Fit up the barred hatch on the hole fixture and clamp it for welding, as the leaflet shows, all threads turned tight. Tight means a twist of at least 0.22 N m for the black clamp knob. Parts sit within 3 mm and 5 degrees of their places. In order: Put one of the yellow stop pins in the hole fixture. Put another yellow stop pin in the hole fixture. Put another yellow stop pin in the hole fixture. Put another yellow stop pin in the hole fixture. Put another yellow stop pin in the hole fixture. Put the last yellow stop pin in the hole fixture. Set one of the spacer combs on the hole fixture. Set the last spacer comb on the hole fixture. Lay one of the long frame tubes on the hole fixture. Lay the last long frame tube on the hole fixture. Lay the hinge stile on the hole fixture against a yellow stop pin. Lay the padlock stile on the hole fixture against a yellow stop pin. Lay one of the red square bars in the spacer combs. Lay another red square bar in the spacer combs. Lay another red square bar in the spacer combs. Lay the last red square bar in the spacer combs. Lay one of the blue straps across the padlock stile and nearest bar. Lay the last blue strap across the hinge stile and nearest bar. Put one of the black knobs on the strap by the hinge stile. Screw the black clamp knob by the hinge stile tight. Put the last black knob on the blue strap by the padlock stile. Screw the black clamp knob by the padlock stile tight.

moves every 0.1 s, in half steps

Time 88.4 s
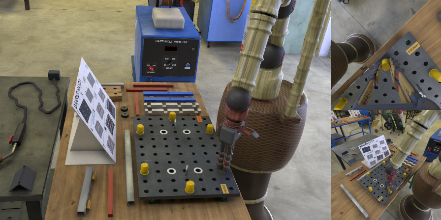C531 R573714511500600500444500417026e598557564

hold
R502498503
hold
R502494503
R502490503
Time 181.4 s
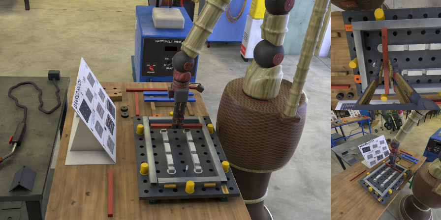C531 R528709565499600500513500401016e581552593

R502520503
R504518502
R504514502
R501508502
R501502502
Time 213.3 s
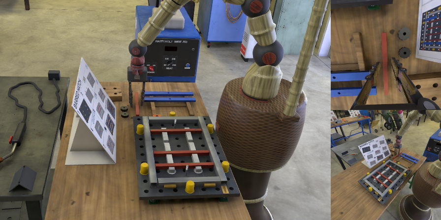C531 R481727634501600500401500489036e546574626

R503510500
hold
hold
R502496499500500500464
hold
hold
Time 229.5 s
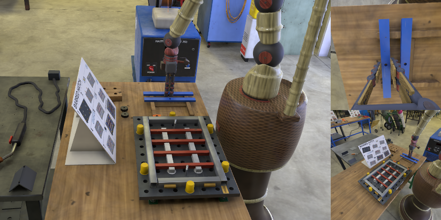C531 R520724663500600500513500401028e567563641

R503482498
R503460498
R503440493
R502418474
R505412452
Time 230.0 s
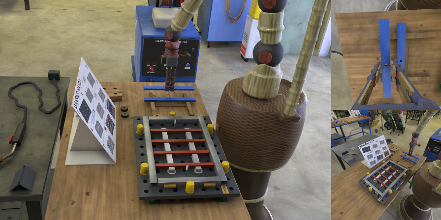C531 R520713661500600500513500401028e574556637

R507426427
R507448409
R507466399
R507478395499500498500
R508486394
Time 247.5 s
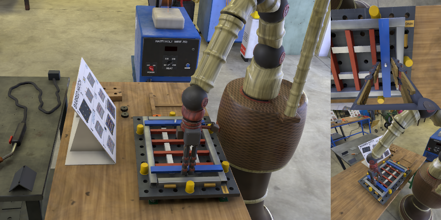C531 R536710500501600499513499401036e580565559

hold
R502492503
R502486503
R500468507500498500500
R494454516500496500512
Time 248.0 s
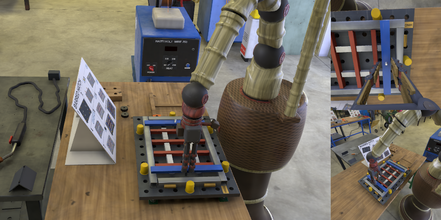C531 R536706501501600499514499401036e581563560

R479450539498486501500
R466458566500478500500
R454470584500472500500
R449480590500468500500
R449488590500466500500
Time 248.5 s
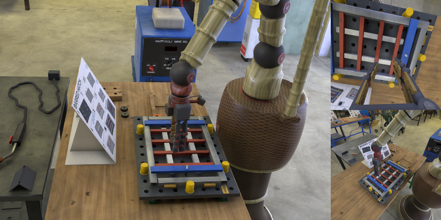C531 R524698520501600498537498407048e580556573

R449494590503466500500
R449496590503468500500
R448498593501468502500
R448498593501466502500
R448498593501466502500
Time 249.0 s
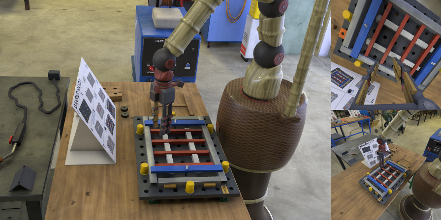C531 R509698545501600498564498424048e574555584

R447496591501468502500
R448498593501468502500
R448498593501466502500
R447498591503466500500
R447496591503468500500
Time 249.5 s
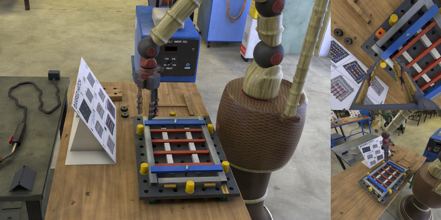C531 R494698569501600499585498447048e567556594

R449498590501468502500
R447498591501466502500
R449500590502468503500
R449506587502470503500
R453514582501470502500
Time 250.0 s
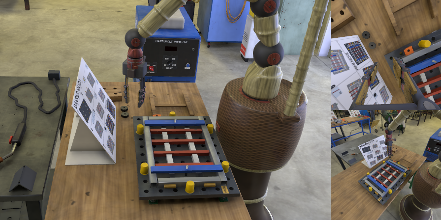C531 R479699593500600499597499475048e559560604

R455524576501472502500
R461536569501474502500
R469550556501480502500
R477558543501486502500
R488558525501490502500
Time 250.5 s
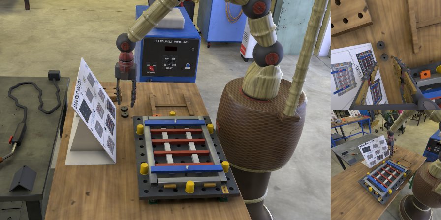C531 R470712609501600499600499494048e548569612

R495548511
R500530503
R500514500
hold
R503498500
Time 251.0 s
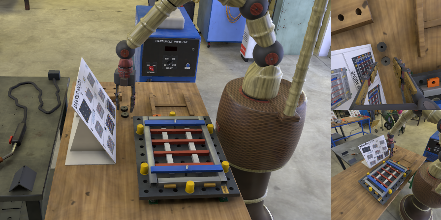C531 R469718610500600500600500495048e544574612

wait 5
R502498499
hold
hold
hold
R503500500
R501504502
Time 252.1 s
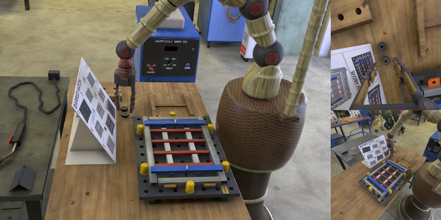C531 R469719609500600500600500495048e544574612

R501516502
R501526502
R503532500
R503528500
R503516500
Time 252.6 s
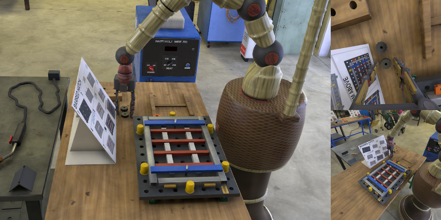C531 R469726609500600500600500495048e540578612

R501506502
R501500502
hold
R503496500500500500460
R503496500500500500460
R500496500500500500460
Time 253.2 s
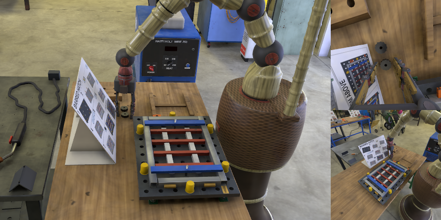C531 R469727609500600500600500495048e540579612

hold
R501496502500500500460
R503496500500500500462
hold
hold
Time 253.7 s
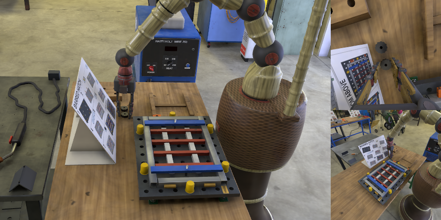C531 R469727609500600500600500495035e540579612

hold
hold
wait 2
R501494502
R501486502
R503464500
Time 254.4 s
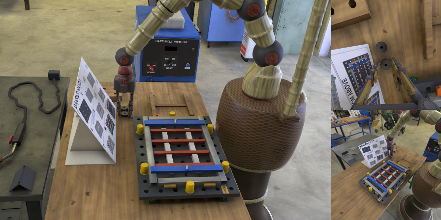C531 R469726609500600500600500495034e540579612

R506444498500498500500
R511422487500496500500
R519412475500492500500
R529416455500484500500
R541432437499480498500
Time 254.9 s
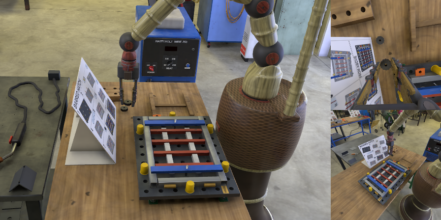C531 R474705602499600500600501504034e551566609

R549450424500476497500
R552466417500472497500
R554482413499472498500
R555490412497472500500
R556494414497472500500
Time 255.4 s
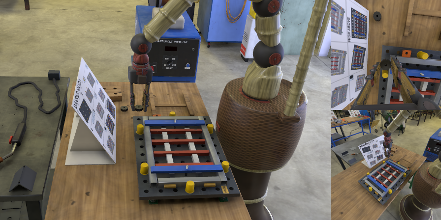C531 R488699578499600501596501529034e563558599

R556496414499472498500
R558498412499470498500
R555500412499470498500
R556498414497472500500
R556498414497472500500
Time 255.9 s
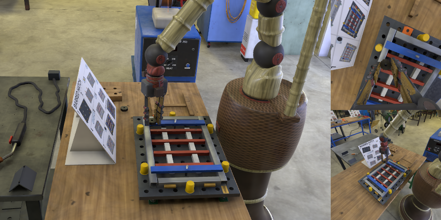C531 R504699554499600501584500554034e570556589

R556496414499470498500
R555498412499470498500
R555498412497472500500
R556498414497472500500
R555496415499472498500
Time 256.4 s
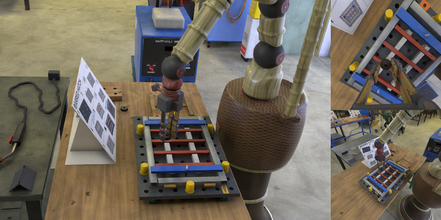C531 R519699529499600501566500575034e577556578

R555496415499472498500
R552498414497472500500
R550500418497474500500
R547500425499476498500
R543500433499478498500
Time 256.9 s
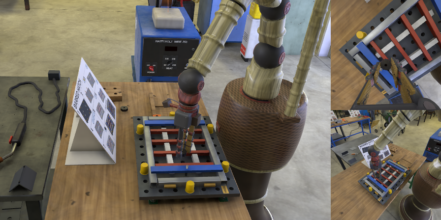C531 R533700507500600501546499589034e582558567

R536500447497482500500
R525500463497486500500
R513502484
R505502497
hold
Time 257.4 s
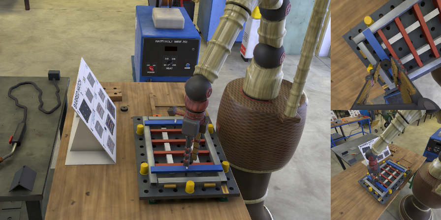C531 R537701500500600500539500592034e584560562

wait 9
R502496503
hold
hold
R502498503
R502502503
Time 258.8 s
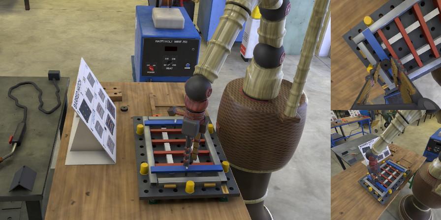C531 R537701500500600500539500592034e584560562

R502510503499500498500
R501514502
R501516502
R502516503498500501500
R504510502
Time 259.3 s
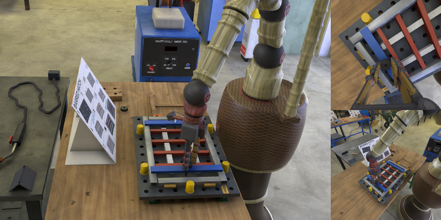C531 R537706500500600499539500592034e582562561

R502502503498506501500
R501500502500544500500
R501500502500584500500
R501500502500602500500
R501500502500604500500
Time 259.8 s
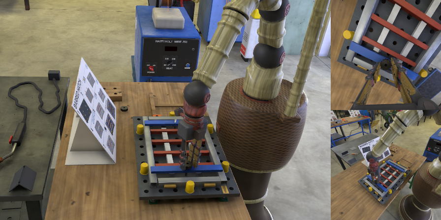C531 R537706500500600499585500553034e582563561

R501500502500604500500
R501500502500606500500
R502498503500606500500
R502498503502606499500
R502498503502606499500
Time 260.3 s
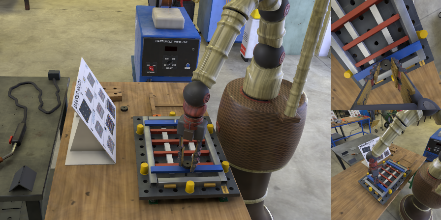C531 R536706500500600499591500458034e582563561

R502498503500604500500
R502498503500604500500
R502498503500604500500
R503498505500604500500
R503498505500606500500
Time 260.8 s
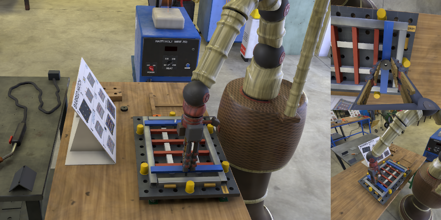C531 R536706500500600499515499401034e582563561

R503498505500606500500
R503498505502604499500
R505498504502604499500
R505498504502604499500
R505498504502604499500
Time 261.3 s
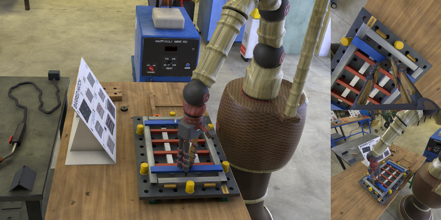C531 R536706501500600499425499434034e582562561

R504498502502604499500
R504498502502604499500
R504498502502604499500
R504498502502604499500
R504498502502596499500
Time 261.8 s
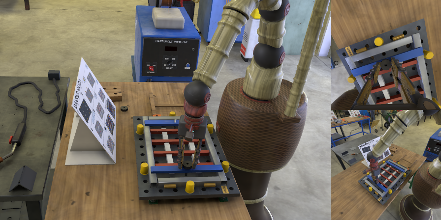C531 R537706501500600499403500525034e582562561

R504498502499560498500
R504498502499522498500
hold
hold
R504498502500500497510
R504498502500500497509
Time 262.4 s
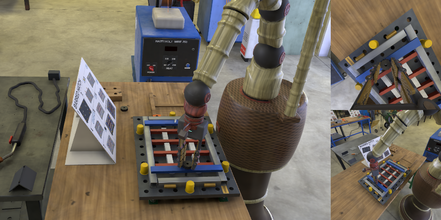C531 R537706501500600499409500542034e582562561

hold
hold
hold
hold
R500494503498492501500
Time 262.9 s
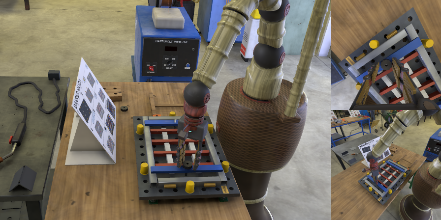C531 R537707500501600499409501542043e582562561

R500494500498456501500
R502494499500418500500
R501496502500400500500
R501496502500396500500
R502496503500396500500
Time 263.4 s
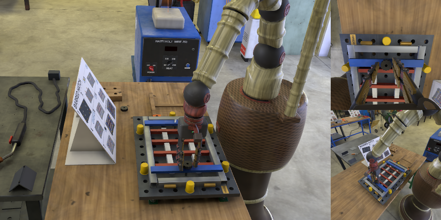C531 R537706500500600500404500472043e582562561

R502496503498398501500
R502496503497398500500
R501496502499396498500
R500496503500396500500
R500498503500396500500
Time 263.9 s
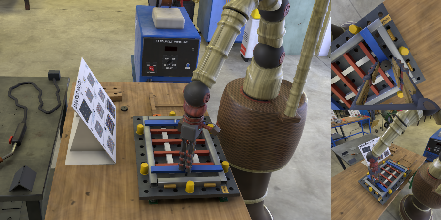C531 R537706500500600499470500405043e582562561

R501496502500398500500
R502496503498398501500
R502496503498396501500
R502496503500396500500
R501496502500398500500
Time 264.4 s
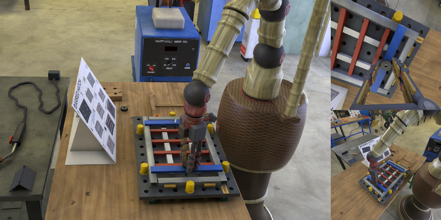C531 R537706500500600499562500422043e582562561

R500496500500398500500
R501496502500396500500
R501496502499396498500
R502496503499398498500
R501496502498398501500
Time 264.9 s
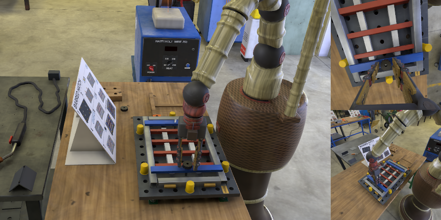C531 R537706500501600500600499508043e582563561

R503496500498396501500
R504496502498396501500
R501498502498398501500
R501498502500398500500
R502496503500396500500
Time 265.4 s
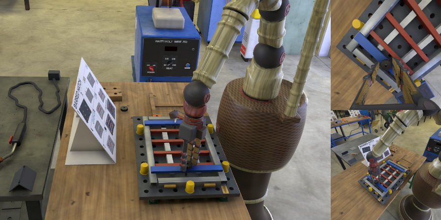C531 R537706500500600500549500587043e582563561

R502496503500396500500
R502496503498398501500
R503496500497404500500
R501496502499440498500
R501496502500480500500
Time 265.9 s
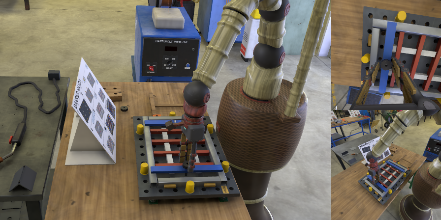C531 R537706500501600499468501595043e582563561

hold
R502496503500500500460
R502496503500500500460
R502496503500500500460
hold
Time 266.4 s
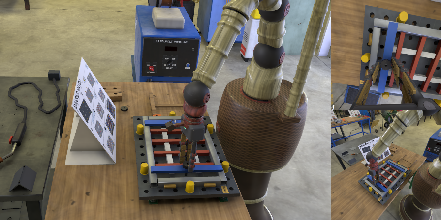C531 R537706500501600499466501594038e582563561

R501496502500500500460
hold
hold
hold
R501496502498508501500
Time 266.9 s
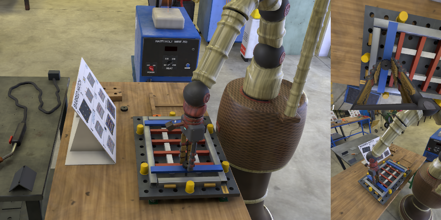C531 R537706500501600499467501594034e582563561

R501496502500544500500
R501496502500582500500
R501496502501600502500
R501496502501604502500
R501496502501604502500
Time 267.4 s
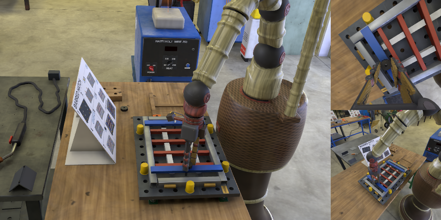C531 R537706500500600499545501589034e582563561

R502496503502602499500
R501496504502602499500
R501496504502604499500
R502498503502604499500
R502498503502604499500
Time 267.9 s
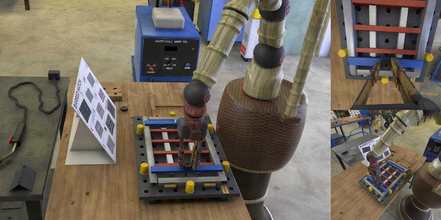C531 R536706500500600499599500512034e582562561

R503496505502604499500
R503496505502604499500
R503496505502602499500
R503496505502602499500
R505496504502604499500
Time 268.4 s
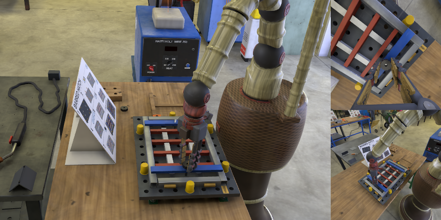C531 R536706500500600499566500425034e582562561

R505496504500604500500
R505496504500604500500
R505496504502604499500
R505498504499604498500
R504498502500604500500
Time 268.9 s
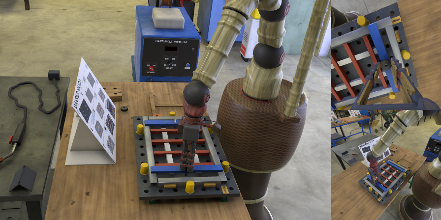C531 R536706500500600499473499404034e582562561

R506498501502602499500
R506498501499602498500
R506498501500604500500
R506498501502604499500
R503498500499604498500
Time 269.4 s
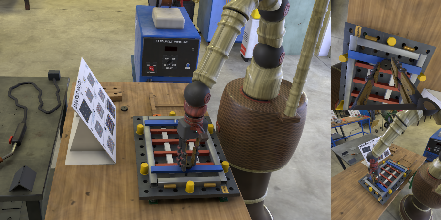C531 R537706500500600500405500468034e582563561

R503498500499604498500
R503498500500604500500
R503498500500596500500
R503498500499560498500
hold
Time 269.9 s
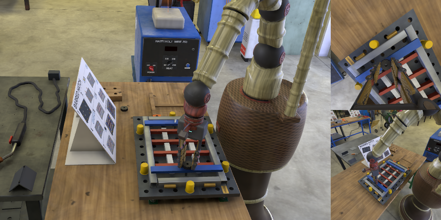C531 R537707500500600499409500542034e582563561

hold
R503498500500500500500
hold
hold
R503498500499500498510
hold
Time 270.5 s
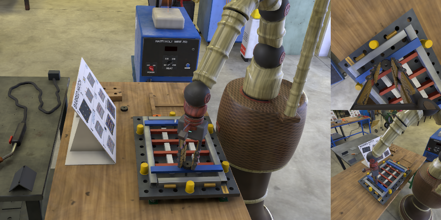C531 R537707500500600499409500542034e582563561

hold
hold
R501496502
hold
R501494504500492500500
